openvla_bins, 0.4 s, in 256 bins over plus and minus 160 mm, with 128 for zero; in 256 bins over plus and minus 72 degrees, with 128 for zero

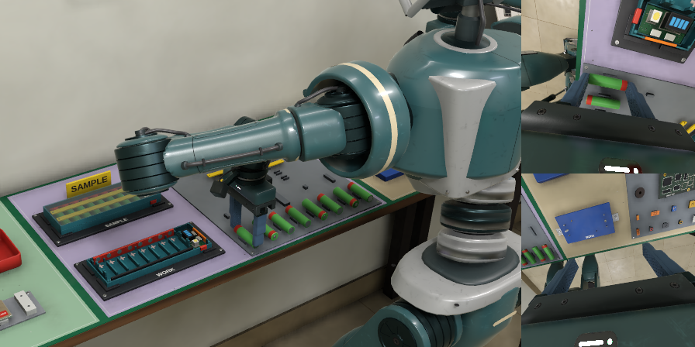R 405 -226 1793, -4 86 52, 80 -28 52, 110. L -27 110 1576, -5 85 52, -60 -44 67, 63. Base. Camera 934, 5 -86 -52

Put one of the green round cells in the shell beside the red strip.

128 128 128 128 128 128 255 128 114 119 128 128 128 122 128 128 128
